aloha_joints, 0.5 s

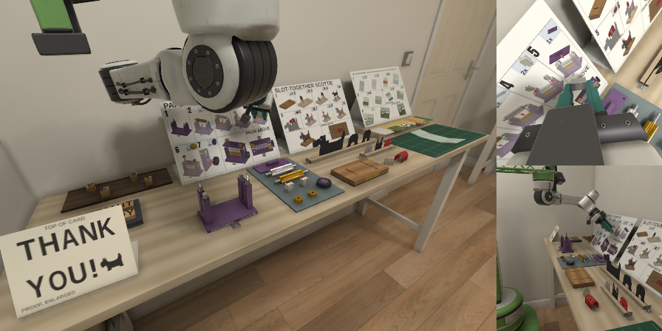R joints -24 84 86 134 -44 -80 -61, 685 -302 197, 56 -49 -67, -74 -66 -13, 28. Torso joints 410. Base. Camera 9 172 414, 76 -46 -46, -54 -84 -4
[-0.416, 1.467, 1.504, 2.347, -0.761, -1.391, -1.056, 0.30, 0.410, 0.000, 0.000, 0.000]

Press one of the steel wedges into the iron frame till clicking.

[-0.723, 1.500, 1.446, 2.305, -1.096, -1.506, -1.076, 0.21, 0.411, 0.000, 0.000, 0.000]
